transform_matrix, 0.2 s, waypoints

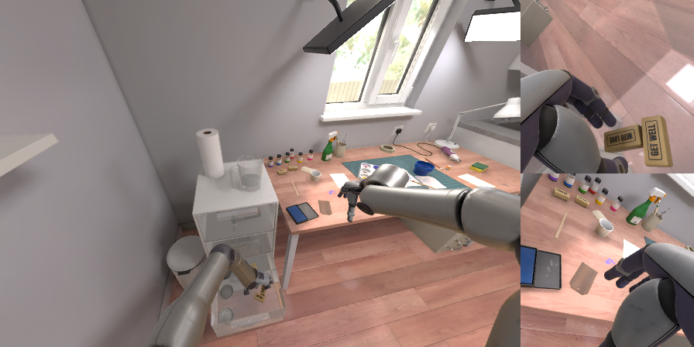R 605 -174 957, 0 0 -100, 99 10 0, 106, tips 16 -12 136, 28 115 137, 6 116 138, -18 116 134. L 482 138 304, 4 13 -99, -36 93 11, 44, tips 17 -24 136, 25 -80 138, 6 -90 138, -15 -84 134. Camera 54 23 1460, 78 22 -59, 27 -96 0
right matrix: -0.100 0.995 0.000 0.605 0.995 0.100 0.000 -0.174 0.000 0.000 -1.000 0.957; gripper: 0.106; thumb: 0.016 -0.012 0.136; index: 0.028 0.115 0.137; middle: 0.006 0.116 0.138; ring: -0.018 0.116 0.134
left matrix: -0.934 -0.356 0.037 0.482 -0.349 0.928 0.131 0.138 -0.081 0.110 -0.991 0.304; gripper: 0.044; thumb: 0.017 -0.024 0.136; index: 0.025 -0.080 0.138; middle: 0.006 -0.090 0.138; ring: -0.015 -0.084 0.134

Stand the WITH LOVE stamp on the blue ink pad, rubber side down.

left matrix: -0.957 -0.242 0.160 0.484 -0.224 0.967 0.121 0.136 -0.185 0.080 -0.980 0.302; gripper: 0.048; thumb: 0.017 -0.019 0.137; index: 0.025 -0.084 0.138; middle: 0.005 -0.084 0.138
